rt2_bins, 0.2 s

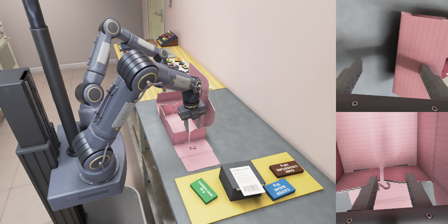R 484 -98 82, 12 0 -99, 99 1 12, 44. L 473 241 77, -1 -62 -79, -1 -79 62, 90. Base. Camera 135 -818 708, 25 79 -56, 95 -31 0

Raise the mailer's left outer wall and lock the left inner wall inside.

0 128 128 128 128 128 128 150 128 106 129 104 128 128 47 128 128 128
